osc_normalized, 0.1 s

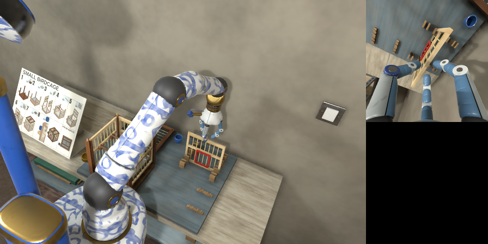R 596 -127 218, -1 0 -100, 100 -1 -1, 30, tips 0 -23 147, 20 11 146, -20 11 147. Base. Camera -366 -392 1107, 71 29 -64, 44 -89 9

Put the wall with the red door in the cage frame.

[0.003, 0.000, -0.043, 0.000, 0.000, 0.000, 0.58, 0.000, 0.000, 0.000, 0.000, 0.000, 0.000, 0.000, 0.000, 0.000, 0.000, 0.000, 0.000]
